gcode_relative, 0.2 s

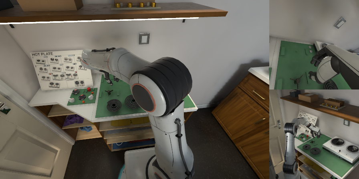R 621 233 118, 2 -1 -100, 77 -64 2, 31, tips 21 40 177, 34 93 178, 9 93 178, -14 57 94, -30 56 84. Base. Head -7 46. Camera 21 148 631, 69 -8 -72, -12 -99 0

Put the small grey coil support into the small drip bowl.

G91 G1 X-10.8 Y20.5 Z-3.3 A0.0 B0.2 C-8.1 S31.4
